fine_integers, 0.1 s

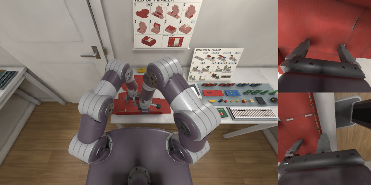R 302 -38 79, -2 0 -100, -100 0 2, 0. L 425 46 15, 1 0 -100, 0 100 0, 94. Base. Head 0 57. Camera 7 0 808, 54 0 -84, 0 -100 0
30184,-3757,7892,22172,-22061,-121,0,42470,4561,1477,-55,31357,-6,9371,0,0,0,-6,10002

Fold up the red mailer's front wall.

32884,-5565,6403,22149,-22139,-37,0,42240,4675,257,118,31423,8,9400,11,9,-1,-4,9997
